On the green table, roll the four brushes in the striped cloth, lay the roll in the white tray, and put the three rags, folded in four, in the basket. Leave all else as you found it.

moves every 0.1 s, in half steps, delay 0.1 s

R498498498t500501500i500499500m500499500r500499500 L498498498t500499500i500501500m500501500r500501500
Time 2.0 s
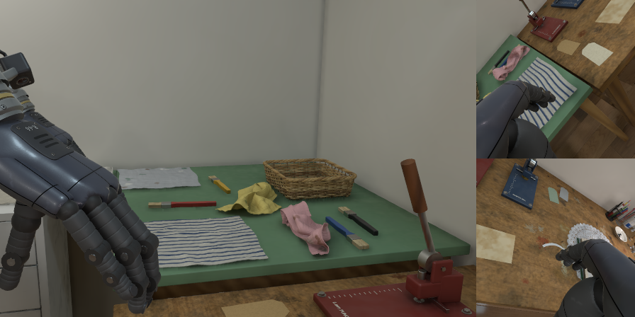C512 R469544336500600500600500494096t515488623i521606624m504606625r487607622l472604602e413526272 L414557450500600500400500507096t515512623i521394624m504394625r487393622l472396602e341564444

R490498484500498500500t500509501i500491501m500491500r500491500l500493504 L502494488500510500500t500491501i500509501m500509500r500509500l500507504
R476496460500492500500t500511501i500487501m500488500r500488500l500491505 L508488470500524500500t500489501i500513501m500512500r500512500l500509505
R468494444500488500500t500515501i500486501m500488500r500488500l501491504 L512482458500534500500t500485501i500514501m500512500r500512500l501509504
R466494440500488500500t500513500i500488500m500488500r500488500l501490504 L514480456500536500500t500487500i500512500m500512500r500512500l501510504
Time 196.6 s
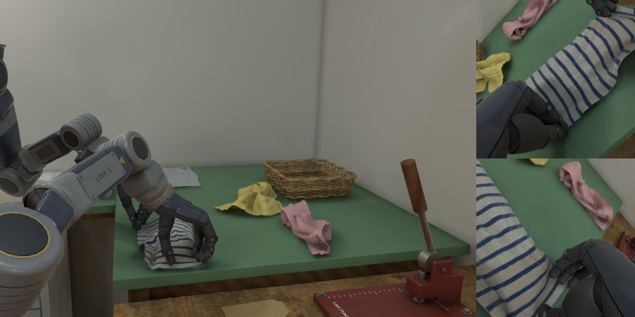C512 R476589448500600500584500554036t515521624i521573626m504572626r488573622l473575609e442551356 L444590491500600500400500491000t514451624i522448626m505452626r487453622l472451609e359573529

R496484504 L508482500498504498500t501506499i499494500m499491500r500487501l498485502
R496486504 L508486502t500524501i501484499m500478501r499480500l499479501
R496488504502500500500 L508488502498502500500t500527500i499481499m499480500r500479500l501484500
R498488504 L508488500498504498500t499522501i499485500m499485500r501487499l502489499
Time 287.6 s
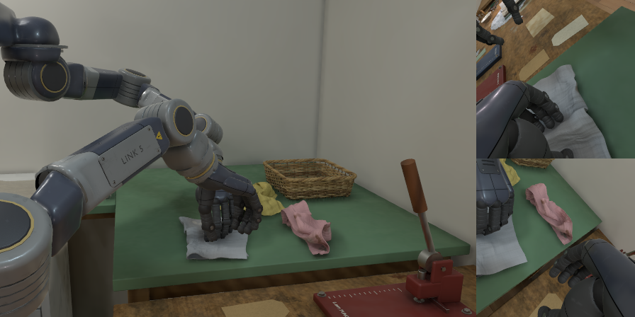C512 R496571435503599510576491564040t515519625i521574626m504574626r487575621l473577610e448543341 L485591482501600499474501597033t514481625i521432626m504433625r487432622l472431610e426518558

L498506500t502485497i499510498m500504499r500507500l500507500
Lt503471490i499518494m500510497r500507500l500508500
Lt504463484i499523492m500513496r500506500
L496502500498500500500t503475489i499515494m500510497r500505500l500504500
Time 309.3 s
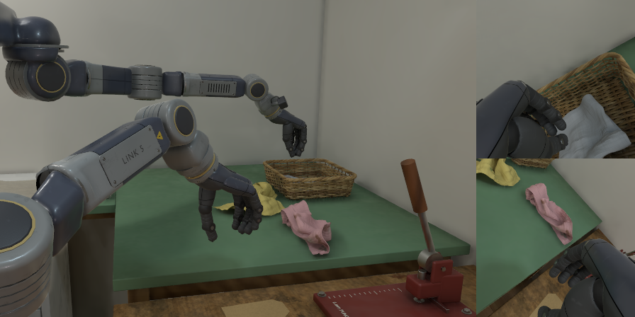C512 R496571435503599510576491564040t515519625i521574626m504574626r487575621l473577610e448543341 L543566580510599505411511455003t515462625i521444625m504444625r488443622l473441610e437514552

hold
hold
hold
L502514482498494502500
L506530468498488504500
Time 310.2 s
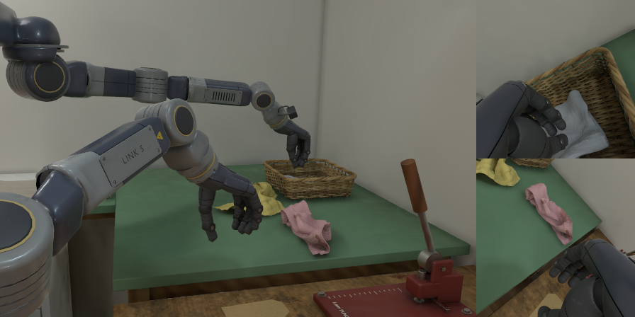C512 R496571435503599510576491564040t515519625i521574626m504574626r487575621l473577610e448543341 L545575572505600502417505444003t515462625i521444625m504444625r488443622l473441610e443517547

L502528478500492502500
L496520490
L492516496
L492516496
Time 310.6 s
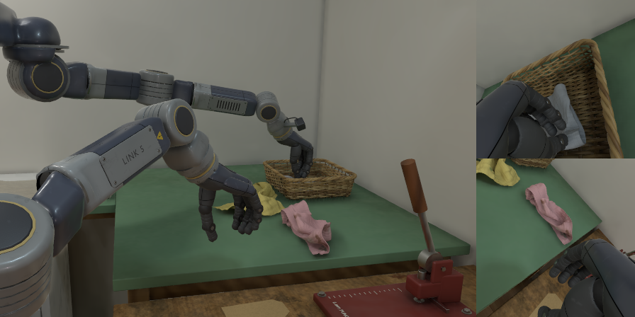C512 R496571435503599510576491564040t515519625i521574626m504574626r487575621l473577610e448543341 L546581568503600502420504440003t515462625i521444625m504444625r488443622l473441610e444518546

L494516496
L494516496
L494516496
L494516498
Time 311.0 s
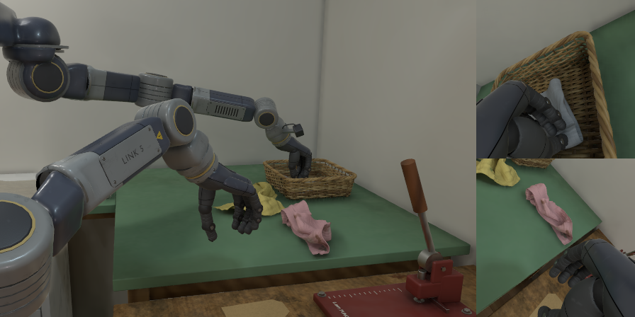C512 R496571435503599510576491564040t515519625i521574626m504574626r487575621l473577610e448543341 L545585568504600502420504440003t515462625i521444625m504444625r488443622l473441610e444520546

L496510498
hold
hold
hold
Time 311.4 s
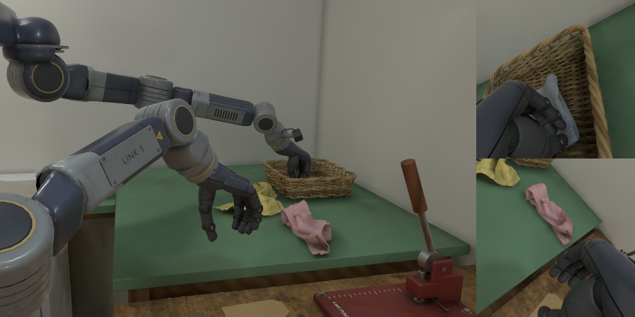C512 R496571435503599510576491564040t515519625i521574626m504574626r487575621l473577610e448543341 L545587568503600502420504440003t515462625i521444625m504444625r488443622l473441610e444521546

L496484504
L496470508t500501500
L496462510
L494466512
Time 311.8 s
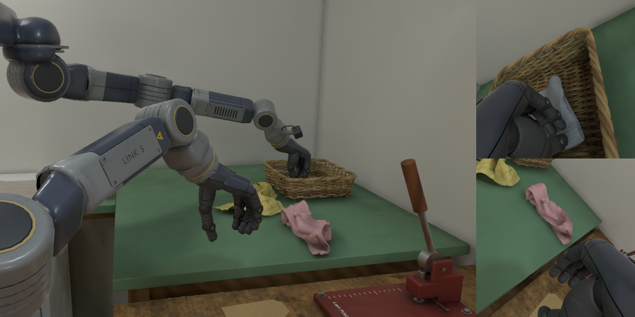C512 R496571435503599510576491564040t515519625i521574626m504574626r487575621l473577610e448543341 L545584569504600502420504440003t515462625i521444625m504444625r488443622l473441610e443520546

L486478530
L476490550e490498512
L470496562t500499500e486498514
L472496558
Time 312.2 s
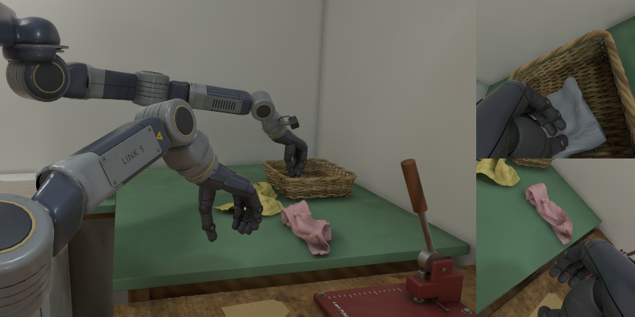C512 R496571435503599510576491564040t515519625i521574626m504574626r487575621l473577610e448543341 L542580576503600502420504440004t515463625i521444625m504444625r488443622l473441610e441518549

L482504534
L492512508
L496516496
L496514496
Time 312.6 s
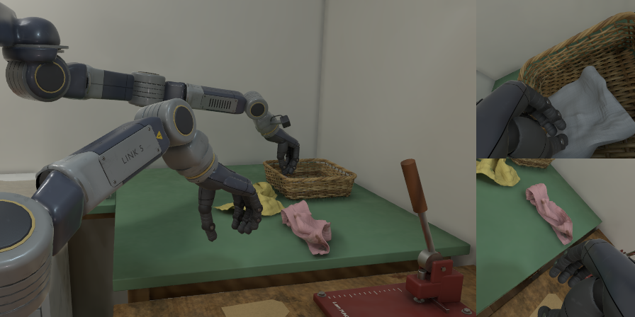C512 R496570435503599510576491564040t515519625i521574626m504574626r487575621l473577610e448543341 L538581584503600502420504440003t515462625i521444625m504444625r488443622l473441610e438519551

L496514498
L496516498
L496516496
L496512498
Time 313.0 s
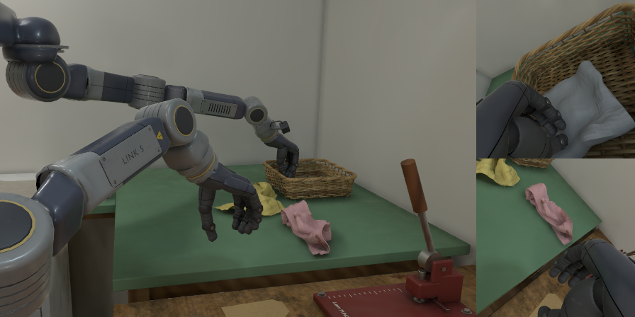C512 R496571435503599510576491564040t515519625i521574626m504574626r487575621l473577610e448543341 L538585583503600502420504440003t515462625i521444625m504444625r488443622l473441610e438522550

L496506498
hold
Lt500501500
hold
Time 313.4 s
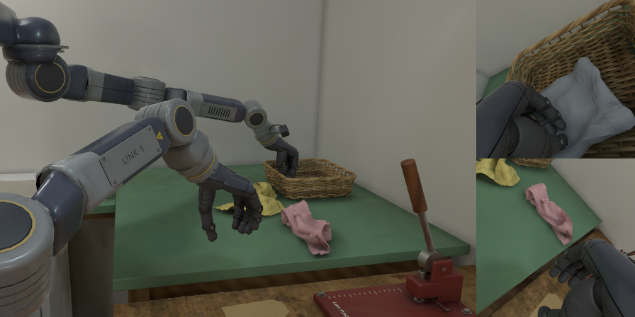C512 R496571435503599510576491564040t515519625i521574626m504574626r487575621l473577610e448543341 L538587583504600502420504440003t515462624i521444625m504444625r488443622l473441610e438522550

Li500499500
hold
L498496498
L500482498
L500466498
L500458500
L500458500
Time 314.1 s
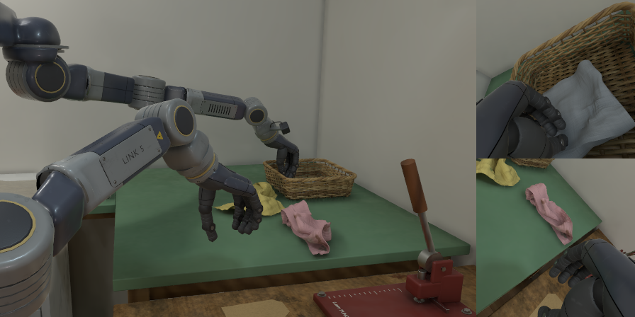C512 R496571435503599510576491564040t515519625i521574626m504574626r487575621l473577610e448543341 L538582584504600502420504440004t515463624i521443625m504444625r488443622l473441610e438520551

L500460498
L498458498500502500500t500504500i500496500m500495500r500496500l500496500
L488452504500510498500t500513500i500488500m500487500r500492499l500490500e484478514
L476448510502522498500i500488500r500491499e466480524
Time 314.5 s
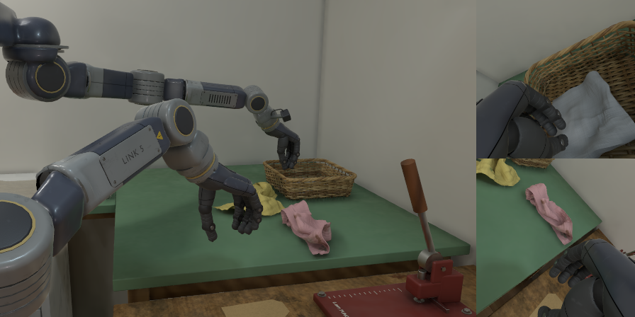C512 R496571435503599510576491564040t515519625i521574626m504574626r487575621l473577610e448543341 L538575584504600502420504441006t515464624i521443625m504443625r488442622l473440610e438517551

L470446514502528496500r500491500l500492500e464484528
L472450510502526496500l500495500
L484468506502516498500
L494488500
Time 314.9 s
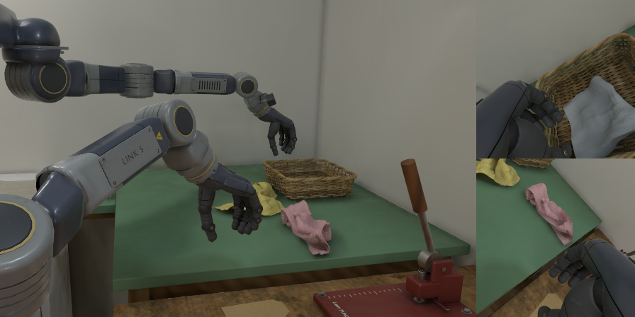C512 R496571435503599510576491564040t515519625i521574626m504574626r487575621l473577610e448543341 L533564586506600503410507456029t515475624i521431625m504431625r488431621l473429610e429513557

hold
hold
R494496534498502500500t500502500i500499500m500499500r500497500l500498500 L480496496500506500500t500502500i500498500m500498500r500498500l500498500
R490494568498504500500t500507499i500496499m500497499l500497500 L460492494500514500500
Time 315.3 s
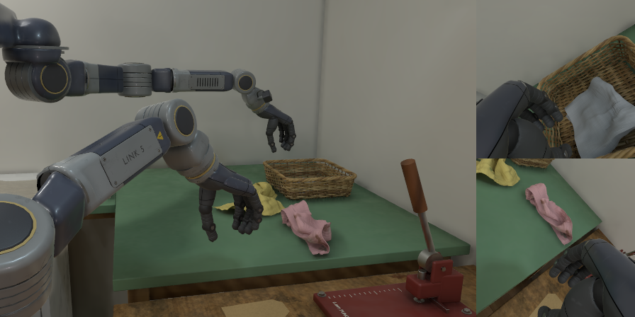C512 R496571435503599510576491564040t515519625i521574626m504574626r487575621l473577610e448543341 L533563587506600503409507458030t515476624i521431625m504431625r488430622l473428610e429513558

R488494584498504500500t500503500i500497500l500499500e556486570 L452492496498518500500r500498500
R488492584498504500500t500507499i500497499l500499500e552482572 L454494494498518500500
R490492582498502500500t500499500i500500501e546484576 L456494492500516502500
R490494582498504502500t500498500e542486580 L456492492500516502500
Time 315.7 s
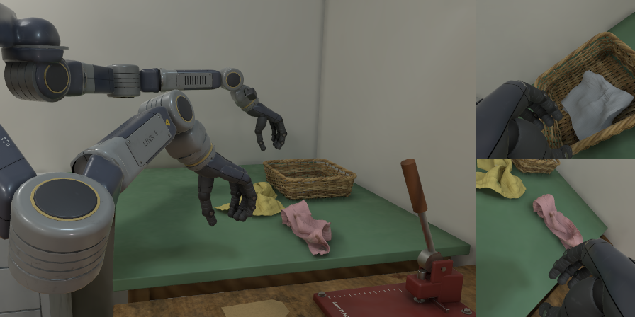C512 R494569454503600507578493562030t515525624i521570625m504571625r488572621l473575610e462539360 L523562586507600501405507471034t515477624i521429625m504429625r488428622l472426610e416514563

R490494580i500501500e536484584 L456492492500518502500
R490492582498504500500e530484584 L454494492498518502500
R494494590e524482592 L448498484498520500500
R498498598500502500500e518480598 L442506474500522502500
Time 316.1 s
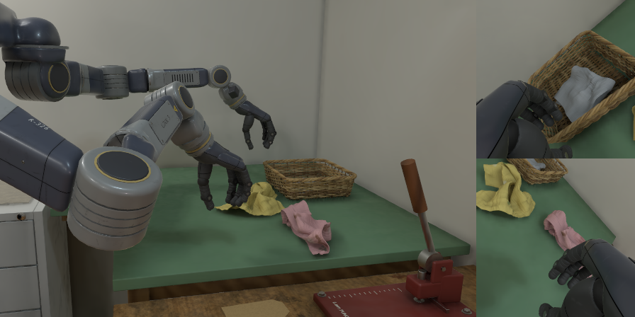C512 R492568470502600506580495560033t515523624i521571625m504571625r488572621l473574610e467537374 L515561584506600501402506482034t515478624i521429625m504429625r488428622l472426610e410516564

R500498600500504500500e510480600 L440510468500522502500
R500498600500504500500e502480602 L440510466500524502500
R500498600e494478602 L440508466500524502500
R500498592500502500500e488478594 L444508470500522502500
